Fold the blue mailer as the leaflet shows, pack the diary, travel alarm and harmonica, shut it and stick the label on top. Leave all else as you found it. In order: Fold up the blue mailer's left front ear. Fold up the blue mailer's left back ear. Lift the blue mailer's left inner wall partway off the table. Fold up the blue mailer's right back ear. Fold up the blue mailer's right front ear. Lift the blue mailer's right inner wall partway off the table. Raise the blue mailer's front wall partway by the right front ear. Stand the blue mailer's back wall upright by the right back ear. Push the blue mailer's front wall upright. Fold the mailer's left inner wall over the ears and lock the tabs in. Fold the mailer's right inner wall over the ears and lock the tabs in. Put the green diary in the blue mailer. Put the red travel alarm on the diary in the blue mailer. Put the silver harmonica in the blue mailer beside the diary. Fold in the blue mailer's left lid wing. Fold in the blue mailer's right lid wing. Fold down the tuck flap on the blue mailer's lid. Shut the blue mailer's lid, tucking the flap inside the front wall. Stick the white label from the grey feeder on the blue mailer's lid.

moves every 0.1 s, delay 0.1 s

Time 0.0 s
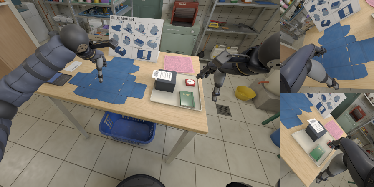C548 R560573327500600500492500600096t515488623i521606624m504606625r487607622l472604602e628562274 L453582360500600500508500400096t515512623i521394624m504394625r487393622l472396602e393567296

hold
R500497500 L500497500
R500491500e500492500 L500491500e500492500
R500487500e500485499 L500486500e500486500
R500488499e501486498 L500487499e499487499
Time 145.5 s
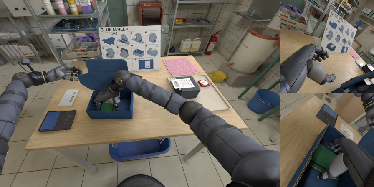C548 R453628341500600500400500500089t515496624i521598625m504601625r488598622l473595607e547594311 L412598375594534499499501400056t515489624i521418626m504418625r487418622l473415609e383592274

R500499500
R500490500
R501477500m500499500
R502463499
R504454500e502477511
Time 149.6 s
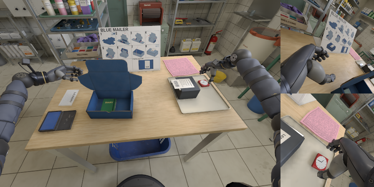C548 R601617391500600500482500598076t515502624i521592625m504593625r488594622l472593608e614580289 L412599375594534499499501400056t515489624i521418626m504418625r487418622l473415609e383592274

R501519500
R500515500
R500512499
R500510500
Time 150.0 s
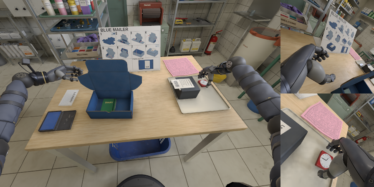C548 R602625391500600500483500599073t516503624i521591625m504592625r488592622l472593608e612583288 L412599375594534499499501400056t515489624i521418626m504418625r487418622l473415609e383592274

R500505500
hold
hold
Rt500505500i500495500m500496500r500496500l500496501
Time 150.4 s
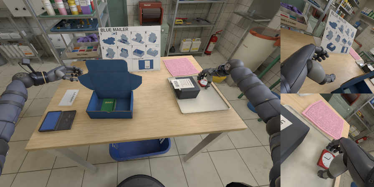C548 R602628390500600500483500599074t515503624i521591625m504592625r488592622l472593608e612584288 L412599375594534499499500400056t515489624i521418626m504418625r487418622l473415609e383592274

R500500500t500506500i500494500m500495500r500495500l500495501
Ri500494500m500495500r500495500l500494501
Rt499505500i500494500m500495500r500495500l500498500
Rt499505500i500494500m500495500r500495500l499501499
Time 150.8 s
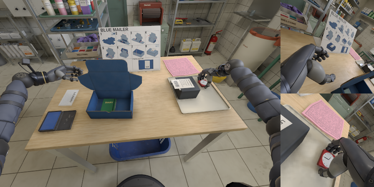C548 R602628391500600500483500599063t516508624i521585625m504587625r488587622l473584611e612584288 L412599375594534499499500400056t515489624i521418626m504418625r487418622l473415609e383592274

Rt500505500i500495500m500495500r500495500l499503498
Rt500504500i500495500m500495500r500495500l499504498
Rt500499500i500500501m500495500r500495500l499504498
Rm500495500r500495500l499508498
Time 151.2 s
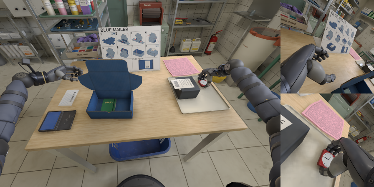C548 R602628391500600500483500599054t515512624i521580625m504581625r488581622l473582611e612584288 L412599375594534499499500400056t515489624i521418626m504418625r487418622l473415609e383592274

Rt500505500i500498500m500501500r500495500
Rt501514499i500495499m500501500r500497500
Rt501521498i500491499m500499500r500499500
Ri500491499m500496499
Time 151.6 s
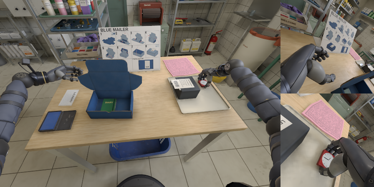C548 R602628391500600500483500599052t516512624i521580625m504580625r488579622l472590609e612584288 L412599375594534499499501400056t515489624i521418626m504418625r487418622l473415609e383592274

Ri500489499m500494499
hold
Rt500518497
hold
R500497500
R500485500
R500469500
R500455500
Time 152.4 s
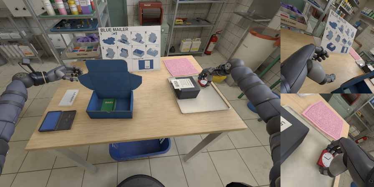C548 R601625390500600500483500599051t516514624i521580626m504580625r488579622l472590609e612583288 L412599375594534499499500400056t515489624i521418626m504418625r487418622l473415609e383592274

R498449498
R492453490500496500500
R484462479500492500500t499518497
R471472467500486500500
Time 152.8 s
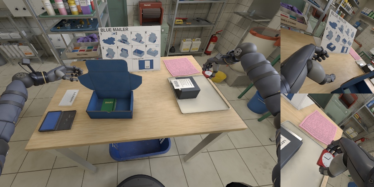C548 R600606389500600500481500598051t516514624i521580626m504580625r488579622l472590609e615577289 L412599375594534499499500400056t515489624i521418626m504418625r487418622l473415609e383592274

R459480460500482500500
R451489463499481500500e510497487
R448496470499482501500
R445501474499482501500
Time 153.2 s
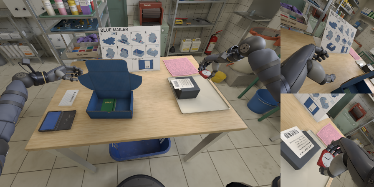C548 R584596374501600501459500591051t515514624i521579626m504580625r488579622l472590609e620574282 L412599375594534499499501400056t515489624i521418626m504418625r487418622l473415609e383592274

R443502474499481501500
R441501473499481500500
R439500473499481501500
R439499473500481501500
